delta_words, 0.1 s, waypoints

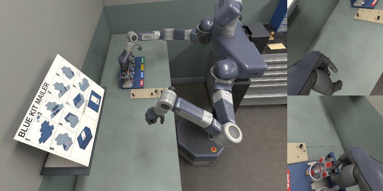R -213 918 1045, 0 100 0, -71 0 -70, 1, tips 11 36 124, 17 58 126, 7 45 72, -9 41 65, -21 40 57. L 2 833 508, 24 96 -11, 87 -26 -42, 12, tips 15 -27 124, 15 -65 125, 7 -43 74, -10 -40 66, -22 -39 60. Base. Camera 1074, -7 77 64, 100 9 0

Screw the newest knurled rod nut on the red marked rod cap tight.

R right 1 up 1 tipaway 0 open 7t505495500i498506500m500500500r500500499l499500499 L right 1 near 1 tipaway 0 open 1t500500500i499500500m500500500r500500500l500500500
